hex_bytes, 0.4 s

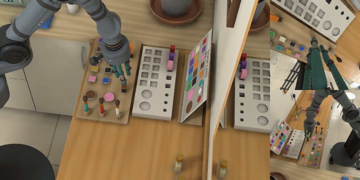R -30 1371 1033, 14 99 4, 92 -11 -39, 35. Base. Camera 1477, 1 82 58, 100 -1 0

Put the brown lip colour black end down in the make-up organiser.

801809816800800800BA9800800800
